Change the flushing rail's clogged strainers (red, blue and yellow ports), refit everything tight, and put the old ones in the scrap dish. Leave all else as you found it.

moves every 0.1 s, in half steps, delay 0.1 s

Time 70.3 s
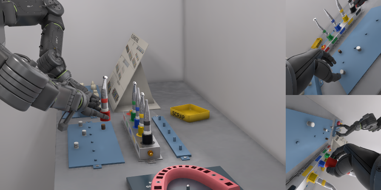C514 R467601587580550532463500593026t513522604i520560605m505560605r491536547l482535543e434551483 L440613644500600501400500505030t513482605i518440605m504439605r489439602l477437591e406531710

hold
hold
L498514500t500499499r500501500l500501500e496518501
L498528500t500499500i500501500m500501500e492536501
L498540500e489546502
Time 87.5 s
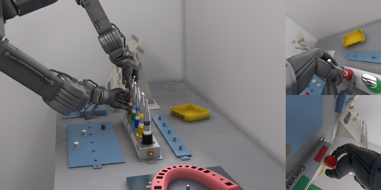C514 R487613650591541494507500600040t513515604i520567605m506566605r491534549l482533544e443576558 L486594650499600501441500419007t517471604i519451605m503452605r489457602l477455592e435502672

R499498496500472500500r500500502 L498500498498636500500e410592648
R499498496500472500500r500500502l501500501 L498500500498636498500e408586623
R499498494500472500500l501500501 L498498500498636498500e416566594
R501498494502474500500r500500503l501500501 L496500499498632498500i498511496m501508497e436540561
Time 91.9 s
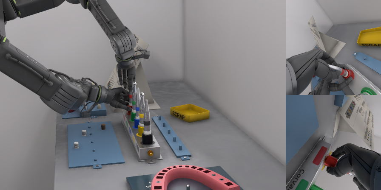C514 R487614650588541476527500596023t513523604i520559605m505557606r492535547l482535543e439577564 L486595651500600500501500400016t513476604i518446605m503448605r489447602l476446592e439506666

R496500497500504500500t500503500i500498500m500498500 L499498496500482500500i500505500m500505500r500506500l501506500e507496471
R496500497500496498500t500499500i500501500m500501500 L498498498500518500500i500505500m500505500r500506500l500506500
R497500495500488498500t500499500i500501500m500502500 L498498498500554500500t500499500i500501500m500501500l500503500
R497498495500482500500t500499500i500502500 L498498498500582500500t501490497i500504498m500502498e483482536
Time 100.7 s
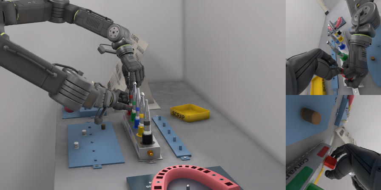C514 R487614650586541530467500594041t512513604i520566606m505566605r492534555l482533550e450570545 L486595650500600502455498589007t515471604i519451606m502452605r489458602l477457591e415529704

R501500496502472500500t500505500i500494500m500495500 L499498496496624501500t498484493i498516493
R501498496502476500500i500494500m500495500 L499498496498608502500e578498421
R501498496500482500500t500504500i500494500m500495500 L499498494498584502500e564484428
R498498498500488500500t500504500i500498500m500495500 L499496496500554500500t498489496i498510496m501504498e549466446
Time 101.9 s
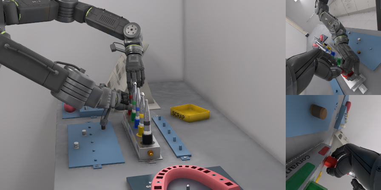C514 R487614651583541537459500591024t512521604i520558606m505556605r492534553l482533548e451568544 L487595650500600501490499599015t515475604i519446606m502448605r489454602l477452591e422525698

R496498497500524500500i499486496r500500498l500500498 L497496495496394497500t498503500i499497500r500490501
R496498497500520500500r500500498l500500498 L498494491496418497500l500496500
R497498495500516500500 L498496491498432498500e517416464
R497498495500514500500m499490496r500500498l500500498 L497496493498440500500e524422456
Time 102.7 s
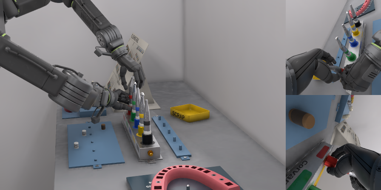C514 R487614650589541518481500598023t512522604i520559606m505556605r492534549l482533544e448572549 L486595650498600501411498546029t513481604i518439605m503440605r489440603l477438592e418507698

R496498497500526498500 L504494499501384494500e526540489
R496498497500530498500 L503494496501372496500
R496498497500532500500 L501496496501368496500e563516442
R496498497500532500500 L499498496502364498500e573504424
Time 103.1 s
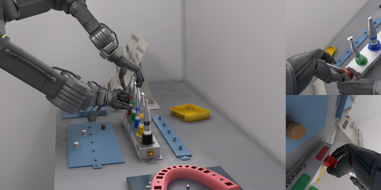C514 R487614650591541505494500600023t512522604i520559606m505556605r492535548l482534543e446574552 L486595650499600500401499487029t513481604i518439605m503440605r489440603l477438592e420514698

R496498499500532500500 L497498495502364500500i500501500r500501500l500501500e580474395
R496498499500530500500r499501499l500501500 L497498495502364500500t500495500i500505500m500505500r500506500l500505500e581452370
R496498497500530500500 L497496495504364501500e571440356
R496498497500530500500 L498494498504370501500i500505500r500506500l500505500e558452362
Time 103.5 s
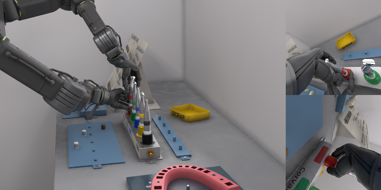C514 R487614650591541490512500599022t512522604i520558606m505556605r492535547l482534543e442576559 L486595650499600499436499423027t513481604i518441605m503441605r489441603l477440592e432512684

R496498499498528498500 L498494498502380500500t500497500i500505500m500505500r500506500l500505500e543476386
R496498497498524498500 L499494496502402498500t500497500i500505500m500505500r500506500l500505500e530492412
R496498497500518500500 L499494494500426500500i500505500m500505500r500506500l500505500e522500433
L499496494500454500500t500497500i500506500m500505500r500506499l500505500
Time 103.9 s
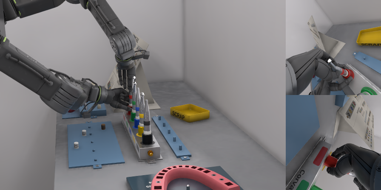C514 R487614650588541476527500596022t512523604i520559606m505556605r491536547l482535543e439577565 L486595650500600500500500400016t513476604i518447605m503447605r489449603l477446592e439506665

R496498497500506500500 L499496496500476500500t500496500i500504500m500505500r500506499l500505500
Li499501499m500505500r500505500l500505500
Lt500496499i499505498m500501499r500502500l500504500
Lt501488496i499509497m500502498
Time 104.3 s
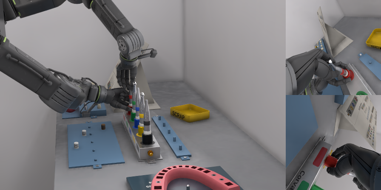C514 R487614650587541472531500595022t512522604i520558606m505556605r491536547l482535543e438577567 L486595650500600500520500402011t513474605i518449606m503452606r489456602l476452592e441505660

Lt502486495i499511497m500503498
hold
Rt503517495 Lt502487496i499511496m501505498r500501500l500502500
R495498495500498500500t501508498i499493498m500495498 L496498497500508500500
R495498495500496500500t500499500i500501500m500500501 L496498497500520500500
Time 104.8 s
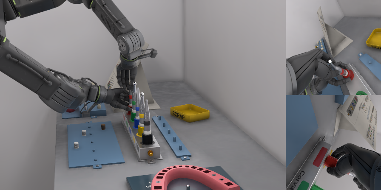C514 R487614650587541471531500595022t512522604i520558606m505556605r491536547l482535543e438577567 L487595650500600500520500402009t512472604i518450606m503452605r489457602l476455592e441506660

R497498495500490500500m500501500 L496498497500542500500
R497498495500484500500t500498500i500501500m500501500 L496498497500568500500
R497498495500478500500t500498500i500501500m500501499 L498498498500594500500e478478543
R497498495500474500500t500497500i500503500m500503499 L498500498500614500500t499486495i499512496e470482566
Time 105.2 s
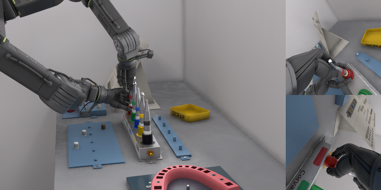C514 R487614650588541475527500596027t512520604i520561606m505558606r491536547l482535543e439577565 L486595650500600500501500400008t514472604i518450606m503452605r489458602l476457592e439503662

R497498495500472500500t500493500i500506499m500508499r500498502l500499503 L498500498500626500500e459508602
R497498495500470500500i500506499m500508499r500498505 L497500495500632500500t498484494i500513495e445538634
R499498496500470500500i500503500m500505500r501498505l501499505 L497500495498634500500t498482493i500514495e432568650
R499500496502470500500i499500500m500501500r500500503 L497500495498634500500t498482493i499515495m500505498e418586650
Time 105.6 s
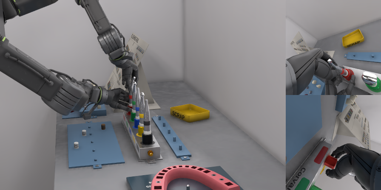C514 R487614650591541489512500599038t512515604i520566605m505565605r491534549l481534545e442577559 L486595650499600500439500421008t515472604i517450606m503452605r489458602l476457592e434503676

R499500494502470500500i500498500r500500502l500500502 L498500498498634498500m500507497e408592636
R499498492502468500500r500500502l500500501 L496500499500634498500i499515494e411576608
R501498492500470500500i500499500l500500501 L496500499500632498500e427548574
R499498494500472500500r500500502 L496500499500624500500e449526546
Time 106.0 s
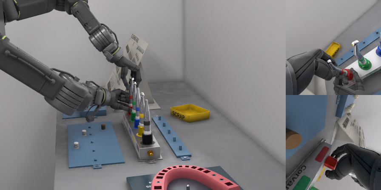C514 R487614650591541504495500600041t512513604i520566605m505566605r492534553l482534548e445575553 L486595650499600500401499485008t512471604i517450606m503452605r489458602l476457592e421516698

R501498496500474500500l500500501 L496500499498616500500
R499498496500476500500 L498500500496606499500e485520514
R499498496500476500500r500500501 L500498500496600497500t503482493i498513495e492548511
R499498496500476500500 L500498500496602497500
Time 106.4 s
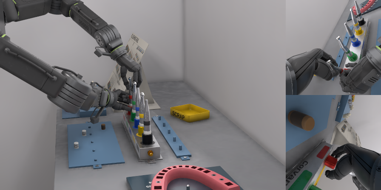C514 R487614650589541518480500598040t512513604i520566605m505566605r492533555l482534549e448572548 L486595650499600502414498550008t511471604i519451606m502451605r489458602l476457592e414518704

R499498496500474500500 L500498500496614499500
R499498496502472500500l501499500 L500498498498626500500
R501498494502470500500 L499498496496634499500
R501498496500470500500t501505500i500495500m500495500 L499498496496632501500e573534432
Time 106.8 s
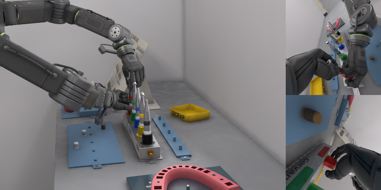C514 R487614650586541531466500594040t512513604i520566605m505566605r492533555l482533550e450570545 L486595650500600502458498591007t513471604i519450606m503452605r489458602l476457592e415529704

R501498496500472500500 L499498496496622501500
R501498496500478500500i500495500 L499498496498604502500e573500422
R501498496500484500500t500503500i500495500m501496500 L497498495500580500500e561480432
R498498498500490500500t500503500i500499500m501496500 Lt500490497i499508498m501503499e544464451
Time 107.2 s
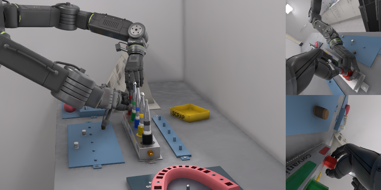C514 R487614650580541544452500588032t513517604i520561605m505562605r492533555l482533550e452568542 L486595650500600499525501597007t513471604i519451606m503453605r489458602l476457592e426534693

R496498497500498500500i500501500m500496501 L497498495502510500500t500499500i500501500m500499500
R496498497500506500500t500503500i500501499m500495500 L496498497502470500500t499500500i500499500r500499500l500499500
R496498499500514500500m499500500e497502504 L496498497502436500500t499501500i500498500m500498500r500498500l500498500e468482539
R496498499500522500500t500501500i500499500m500500499 L498500500502406500500t499501499i500497499m500497500r500497500l500497500
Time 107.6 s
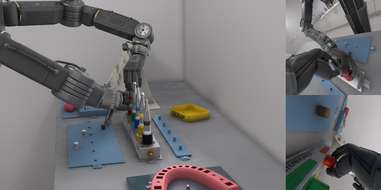C514 R487614650579541546449500586028t513520604i520562605m505558606r492533555l482533550e452567542 L486595650500600499539500592010t514474605i519450606m503452605r489458602l476456592e430529689

R496498499500528500500t500505499i500496500m500495498r500500499 L498500498500382500500t500502499i500497500m500497500r500496500l500496500e435464563
R496498499500532500500t501513497i499492499m500490497r500500498l500500498 L498498498500366500500t500507500i500491499m500491500r500492500l500489500
R496498499500534500500t502520494i499490498m500488496r500500497 L496498497500358500500t500509500i499491499m500490500r500488500l500486500e446434541
R496498499500530500500l501500498 L497496495498368498500t500505500i499494499
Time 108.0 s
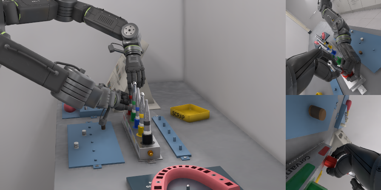C514 R487614650584541535461500592026t512521604i520560605m505558605r492533555l482533549e451569544 L487595650500600502481498598017t513476604i519445606m503448605r489453602l476451592e421524699

R496498497500524500500t502519494i499490498m499488496r500500498l501500498 L497494493496394497500t500502500i499498500r500490500l501492500
R496498497500518500500r500500498 L497492493496422497500e515402460
R496498497500516498500r500500498l500500498 L496494497498438500500e514434466
R496498497500514498500r500500498l500500498 L494496497498444500500l500499500e504478489
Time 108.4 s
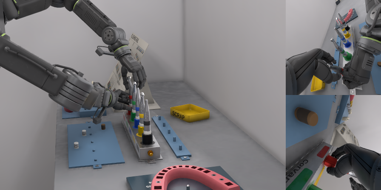C514 R487614650588541522476500597024t512522604i520559605m505557605r492533552l483533547e449571547 L487595650500600501426499567029t513482604i518439605m503440605r489440602l477439592e418508698

R496498497500514498500 L495500495498440500500
R496498499500520500500r500500498l500501498 L497500495500416500500
R496498499500526500500 L501498496500388498500
R496498499500530500500e483512536 L504494499503364496500e531550487
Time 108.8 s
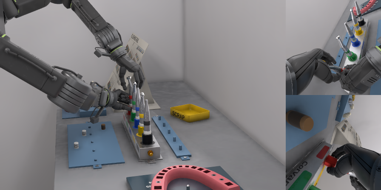C514 R487614650590541514484500599024t513522604i520559605m505557606r492533550l482533545e448573549 L486596650498600500408498538029t513482604i518440605m503440605r489439602l477438592e418508699

R496498499500532500500 L504492499501354494500
R496498499500534500500r500501499l500501499 L503494496503354494500e571518434
R496498499500534500500 L499496496502354498500t500498500i500503500m501503500r500502500l500503500e582496407
R496498499500534498500 L497498495502354500500t500496500i500505500m501505500r500505500l500505500e585464379
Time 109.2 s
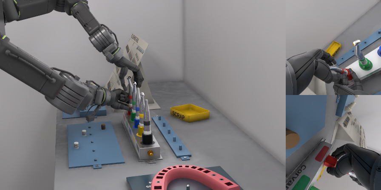C514 R487614650591541499501500600023t512522604i520559605m505557606r492533549l482534543e445575555 L486595650499600499407499463029t513482604i518440605m503440605r489439602l477438592e423515695

R496498499500534498500 L497498495502356500500i500506500e581446360
R496498499500532498500r499501499 L497496495504364501500t500497500i500506500m500505500r500505500l500505500e567446358
R496498499500530500500 L498494498504378499500t500497500i500506500m500505500r500505500l500505500e549462375
R496498499500522500500 L499492496504404499500i500506500m500505500r500505500l500505500e533482406
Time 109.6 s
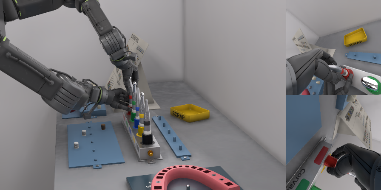C514 R487614650589541481520500598023t512523604i520559605m505557606r492534548l482535543e440577562 L486596650499600499462499408020t513478604i518446606m504445605r489444602l477443592e436509676

R496498497500516500500t502514496i499492498m500491497r500501500 L499494496502432500500t499497501i500506500m500505500r500505500l500505500e520492437
R496498497500506500500t501505499i500497499m500497499r501500500 L499496496500474500500t499497501m500505500r500505500l500505500
R496498497500498500500t500499500i500501500m500501500 L497498495500510500500t500496500i499501499m500505500r500505500l500505500
R497498495500488500500t500499500i500501500m500501500r500499500 L497498495500552500500t500494500m500501500r500505500l500505500
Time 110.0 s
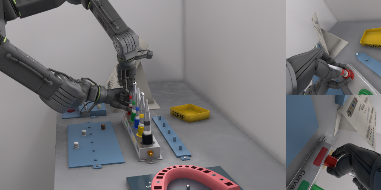C514 R487614650587541472530500595024t513522604i520560605m505557606r492535547l482535543e438577567 L487595650500600500505500400012t512475605i518450606m504451605r489450602l477449592e440506664

R497498495500480500500t500498500i500502500m500501500 L498498498500582500500t501494498i499507498m500501499r501507500l500506500e482470523
R497498495500474498500t500498500i500502500m500502500 L498498498500612502500t501487496i499512497m500503498e469478559
R497498495500470498500t500494500i500505500m500506499r500500501l500500501 L496500497500630502500t501481492i499516495m500506497e454508605
R499498496502466500500t500493500i500506500m500508499r500500503l501498502 L495500495500640500500t500479491r500501500e439546643
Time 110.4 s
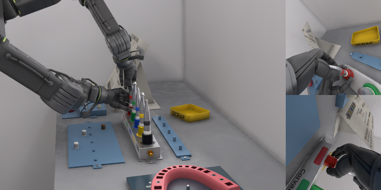C514 R487614650589541480522500598029t512520604i520563605m505560606r492534547l482535543e440577563 L487595650500600500468500405010t514473605i517450606m503452605r490457602l476456592e437502667

R499498496500466500500i500504500m500505499r500500506l500499504 L496500497498644500500t499480492i500516494e423572657
R499498496500466500500i499500500l500499503 L496500497498646498500m501506497e407588652
R499500494500466500500i500498500m500499500 L496498499498646498500t499482493e403586629
R499498494502466500500r500500502l500500503 L496498499498644498500i497514494m501507497e413572598
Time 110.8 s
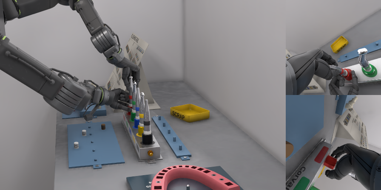C514 R487614650591541497503500600041t512514604i520568605m505567605r492534552l482533546e444575556 L486595650498600500410498457007t513471604i520451606m503451605r490458602l477457592e426510690

R501498492502468500500r500500502 L496500499498640498500e433544565
R499498494502470500500t500500501 L496500499498628498500
R499498494500474500500l500500501 L498498502498612498500e483508513
R499500496500476500500r500500501 L500498500498600498500e492536509
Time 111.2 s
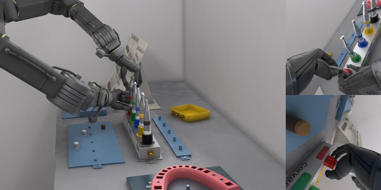C514 R487614650590541514485500599040t512513604i520566605m505566605r492534555l482533549e447573550 L486595650498600501406498534008t513471604i518451606m503450605r490458602l477457592e415518703

R499498496500476500500e512494490 L502498500498604498500e497580508
R499496496500472500500l501500501e515480482 L500498498496616499500
R501498496500470500500 L498498500496630501500t494483493i500516494
R501500496500468500500t500501500i500499500 L498498498494638501500
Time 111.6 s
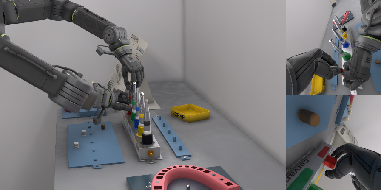C514 R487614650588541526471500596040t512513605i520566605m505566605r492534556l482533549e449571546 L486595650500600503440498580007t518471604i517450606m503452605r490458602l477457592e414526705

R501500494500468500500t500506500i500495500m500495500 L497498495494638501500t489484494i499518493
R499498496500470500500 L495498495496628501500e584522420
R499498496500476500500t500506500i500495500m500495500 L495496495498606502500t485486494e578496421
R499496496500482500500t500505500i500495500m500495500 L495496495500582500500e562466430
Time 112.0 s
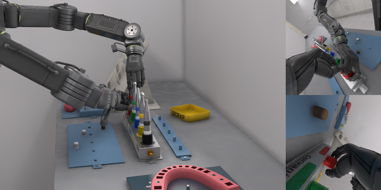C514 R487614650582541541455500589033t512517605i520562605m505562605r492534556l482533550e452568543 L487595650500600500511500599002t523467603i517449607m503456604r490458602l477457592e423535696

R496496497500488500500t500505500i500499500m500495500 L494494497500552500500t492486494i501516494m501500500e544462447
Rt500505500m501500500
Rt500504499i499496499m500498499
Rt501512496i499491498m500494497r500500498l500500498 Lt490486494i499518494m500499500r500502500l500502500
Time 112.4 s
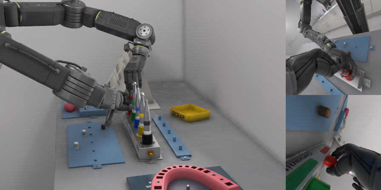C514 R487614650578541548448500585027t512521605i520561606m505559606r492534556l482533550e452567542 L487595650500600499546501589000t526464602i517450606m504459603r490458602l477457592e431530687

Rt502519493i499488497m499489496
Rt502520493i499487497m500489496r500500497l500500498
Rt503526490i498485496m500487495l500500498 Lt492487495i499517494
Rt505538480i497478492m499481491r500500498 Lt490498499i500508497m500492502r499492501l498493502
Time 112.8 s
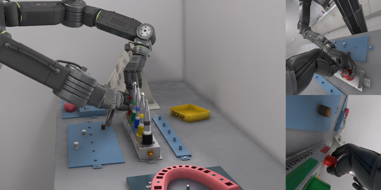C514 R487614651578541548447500585023t513523604i520559605m505558605r492534553l482533548e453567542 L487595650500600499547501588000t526464602i517449607m503459603r490460602l476459592e432529687

Rt506541477i497476491m499480490r500500498l500500498 Lt488515503i501492499m499483503r499481502l498482502
Rt506541476i497475491m499479490r500500498 L494496499t488526503i501483499m499474503r499472501l501472500
Rr500500498l500501498 Lt489527502i500482499m500478501r500480499
Rr500500498 Lt493519500i500487499m501486500r501490498
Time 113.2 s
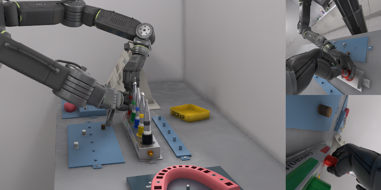C514 R488615651578541548447501585021t512524604i518559605m501556604r492534551l482533546e453567542 L486595650500600499547501588028t516480605i518439606m502439606r489439604l475437594e431529687

R492494497502500500500r500500498l500501498 Lt497507499m501495499r501495499l501495499
Lt499501500l500498499
Lt500498500
Rt506540477i500474490r500501499l500501499
L496494497
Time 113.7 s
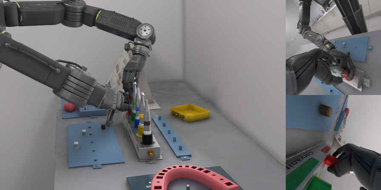C514 R488615650578541548448501585020t512525604i517559605m498555605r492534549l482535544e453567542 L487595650500600500547500588048t513492605i518431605m503431605r490431603l477429592e432529687

R492494499502506500500 L496486497
R490498498502514500500 L496478497e503486496
R490500498500526500500t503540476r499501499 L496470497e502482498
R490500498500536500500 L496464497500496500500e500478498
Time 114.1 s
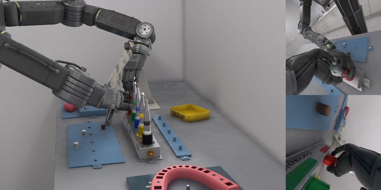C514 R488614651579541546450500587019t513524604i523559605m499553604r492535548l482536543e452567542 L487594650500600500547500588047t513490605i518431605m503431605r490431603l477429592e431528687

R490500500498542500500 L496454497500490500500e495474505
R490500500498544500500 L496440497500480500500
R490500500498544502500 L496422497500472500500
R492500501498544502500e480518541 L496412497500466500500
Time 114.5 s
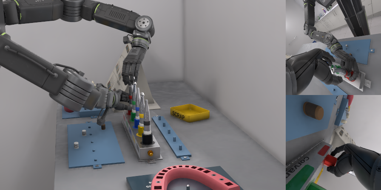C514 R488614651587540529469499595019t513524604i524558605m499552604r491535547l482536543e450571546 L487587650500600500543500590047t513490605i518431605m503431605r490431603l477429592e430524689

R492500501498546502500t503540476i493474489m505483490r500501500e477516547 L496418497500468500500
R492500501498546500500 L496434497500474500500
R492500501498546500500 L496460497500484500500
R490500498496546501500i491474489m500485493
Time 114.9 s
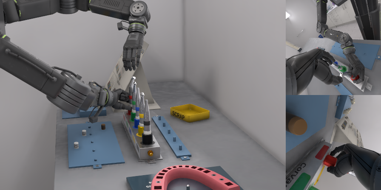C514 R488614651591540508492498600020t512523604i526557605m504553604r491536546l482536543e446574552 L487574650500600500527500596047t513490605i518431605m503431605r490431603l477429592e426517693

R490500498495548503500
R490500498497544504500
R490498498497532504500t507541476i494476489
hold
